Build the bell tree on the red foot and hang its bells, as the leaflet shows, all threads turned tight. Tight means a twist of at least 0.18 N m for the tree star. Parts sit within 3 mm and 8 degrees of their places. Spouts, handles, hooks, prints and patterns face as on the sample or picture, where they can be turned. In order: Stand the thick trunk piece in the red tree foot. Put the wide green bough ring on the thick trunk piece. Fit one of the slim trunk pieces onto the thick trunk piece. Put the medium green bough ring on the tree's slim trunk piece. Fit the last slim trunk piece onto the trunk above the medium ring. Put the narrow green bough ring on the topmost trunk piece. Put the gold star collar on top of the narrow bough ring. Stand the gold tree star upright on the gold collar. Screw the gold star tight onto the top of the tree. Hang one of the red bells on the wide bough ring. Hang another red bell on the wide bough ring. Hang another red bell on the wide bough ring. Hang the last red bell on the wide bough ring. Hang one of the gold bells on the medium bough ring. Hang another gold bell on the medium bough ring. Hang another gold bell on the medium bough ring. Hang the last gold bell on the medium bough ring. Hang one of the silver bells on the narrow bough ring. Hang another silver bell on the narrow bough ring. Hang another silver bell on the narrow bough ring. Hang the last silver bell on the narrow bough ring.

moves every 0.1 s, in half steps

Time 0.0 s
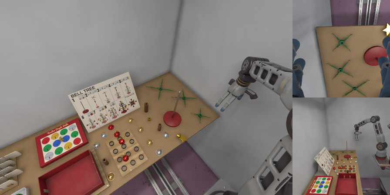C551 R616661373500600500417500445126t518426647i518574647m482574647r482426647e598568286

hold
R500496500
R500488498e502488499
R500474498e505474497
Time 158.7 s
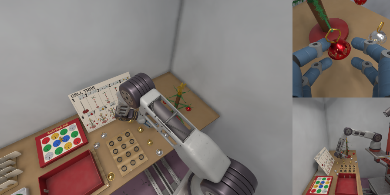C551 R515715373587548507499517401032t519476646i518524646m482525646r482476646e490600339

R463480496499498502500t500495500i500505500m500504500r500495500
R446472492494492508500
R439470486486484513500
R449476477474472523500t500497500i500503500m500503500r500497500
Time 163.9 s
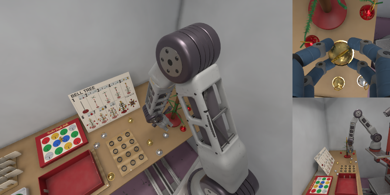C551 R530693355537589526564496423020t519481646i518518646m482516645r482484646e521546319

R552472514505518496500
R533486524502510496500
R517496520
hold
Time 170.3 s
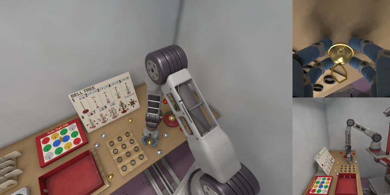C551 R505728339496598480597499477024t519479647i518519647m482520647r482480646e514573343

Rt500504498i500493497m500491496r500507497
Rm500494498
Rt500505499i500492498m500493498r500508498
R500496500m500494498
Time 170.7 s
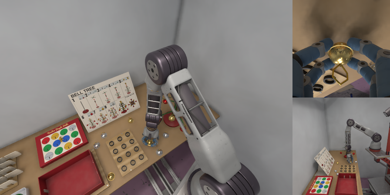C551 R505728339496598480597499477020t519481646i518517645m482517646r482481645e514573343

R500478500r500509498
R501456498m500493498
R505432496501502503500t500505498i500492497r500509497
R508412493500506504500i500491497
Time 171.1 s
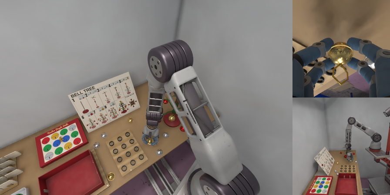C551 R506720339495598480597500476020t519481646i518517646m482517646r482482646e518565339

R514392487500512509500r500509497
R520380483501516512500t499505498i500490496m500491497r500510496
R525374482500518513500t499506498i500489496m500490497r500511496
R532376483498520512500m500490496r500512496
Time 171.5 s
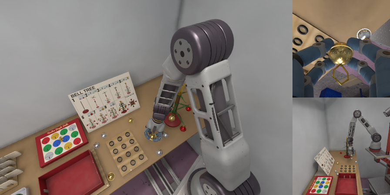C551 R509695336485597482594508466019t518482646i518517646m482517646r482482646e532544323

R556388493496526512500t500507498i500489496
R580406506497534510500
R604442521494540506500m500490497
R617476530495542502500
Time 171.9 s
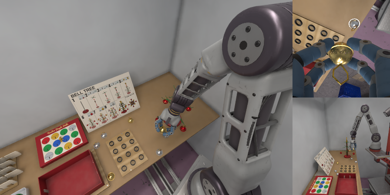C551 R525675337474595485582514445019t519482646i518517646m482516646r482482646e552531306

R623506540494540499500
R625522541495538497500
R622534547494538494500
R622538547494538494500
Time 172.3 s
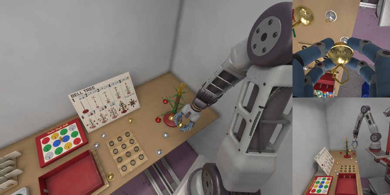C551 R550678345470595489563511423019t519482646i518517646m482516646r482482646e566533312

R620542550496538495500
R619542554496540495500
R612542562493542496500
R599540570492544498500
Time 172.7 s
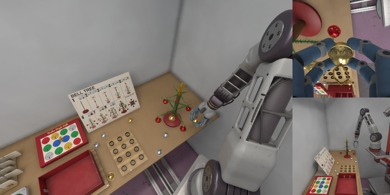C551 R575686357469595493537506407019t519482646i518517646m482516646r482482646e582541323

R551528579492540502500
R498514580494534506500
R466504564495522504500
R463500539499512502500
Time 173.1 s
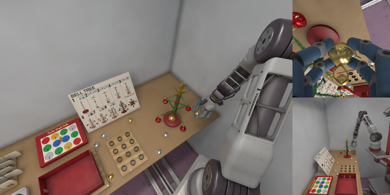C551 R578690372465594496514501401019t519482646i518517646m482516646r482482646e586548332

R477500517
R493500505
hold
hold
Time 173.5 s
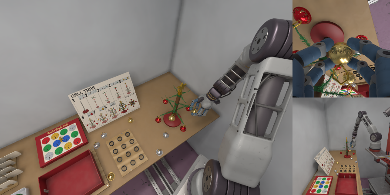C551 R575690375465594497512502401019t519482646i518517646m482516646r482482646e584548333

R490502506499498502500
R478504511496496503500
R475512514496496503500
R478516511
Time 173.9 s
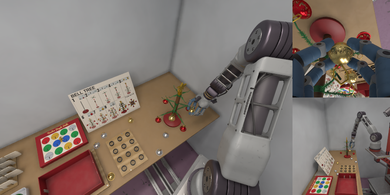C551 R571692377464593495514500401019t519482646i518517646m482516646r482482646e582550335

R482520509t499506498i501489496m501491497r501511496
R486518504t500504498i501492497m501493497r501508497
R495510502t500501499i500497499m500498499r500503499
Rt501500500i500501500m500501500r500499500
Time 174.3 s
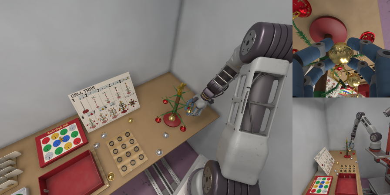C551 R569695378464593495514500401020t519481645i518517646m482517646r482482646e581552338

Rt500499500
Ri500501500m500501500r500499500
Rt499499500m500501500
Rt500497500i500503500m500503500r500497500
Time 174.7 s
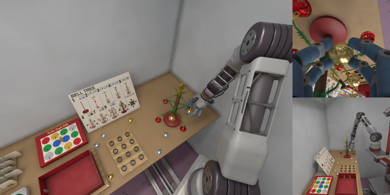C551 R569694377464593495514500401023t519480646i518519646m482518646r482480646e581552338

Rt500496500i500503500m500504500r500497500
Ri500503500m500503500r500497500
Rt500499500i500503500m500503500
hold
Rm500502500r500499500
Rt500499501
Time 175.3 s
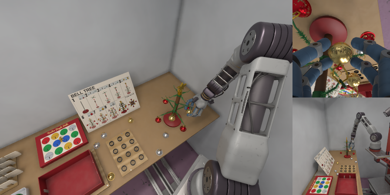C551 R569694377464593495514500401031t519476646i518523646m482523646r482477646e581552338

Ri500501501
hold
R502498501t500498500i500503500m500503500r500497500
R506482501t500496500i500505500m500505501r500495501
R514460503
R522436501503504499500m500503500r500497500
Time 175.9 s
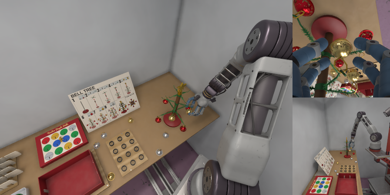C551 R571689378464593495514500401041t519472647i518528647m482528647r482472647e581550335

R528420494505512498500i500501500
R531402485512526495500t500497500i500502500m500503500r500497500
R532392478520540492500i500502500
R517386473525540491500m500502500r500498500
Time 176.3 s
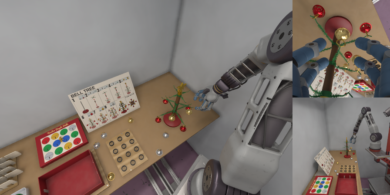C551 R578668375469594514492512401045t519469647i518530647m482531647r482469647e579536316

R495390470525530491500
R449414468518504491500
R407442467508480493500
R384470468498462495500
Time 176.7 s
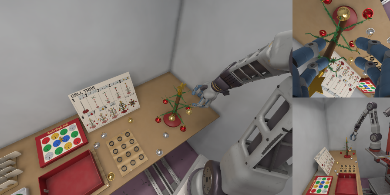C551 R565651369474594524495523403046t519469647i518531647m482531647r482469647e569525290

R378484465494452494500
R376498466490446493500
R374508465489442490500
R376520473488442489500
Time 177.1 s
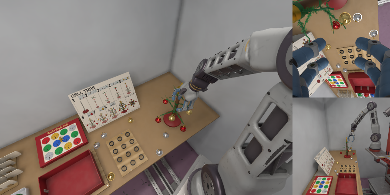C551 R539651361475596507534516407046t519469647i518531647m482531647r482469647e562525288

R377532480486444488500
R379548493484452487500
R384562504485462490500
R394574516488474493500
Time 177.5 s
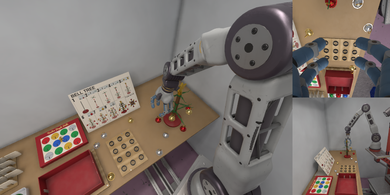C551 R514662359484598490563502422046t519469647i518531647m482531647r482469647e550530303

R403582525491484495500
R410590534493492496500
R416594539496500500500
R420594544497504501500
